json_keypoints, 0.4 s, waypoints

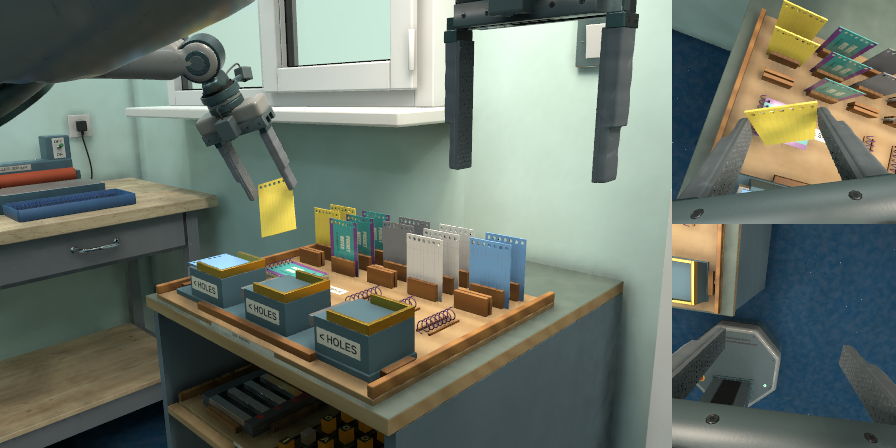R 529 -233 289, 0 0 -100, 0 -100 0, 128. L 699 373 181, 44 -8 -89, 41 -87 28, 74. Base. Camera 42 -500 360, 67 71 -23, 72 -69 -3
{"right": {"points": [528.8, -232.8, 409.5, 528.6, -158.9, 289.4, 528.5, -306.9, 289.6]}, "left": {"points": [646.5, 382.6, 288.0, 718.3, 332.3, 193.6, 680.4, 413.7, 167.7]}, "base": [0.0, 0.0, 0.000]}

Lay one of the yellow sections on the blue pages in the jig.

{"right": {"points": [529.0, -232.6, 409.7, 528.8, -158.7, 289.7, 528.8, -306.7, 289.8]}, "left": {"points": [619.3, 412.5, 286.7, 672.9, 348.2, 189.3, 599.0, 394.3, 161.2]}, "base": [0.0, -0.1, 0.000]}
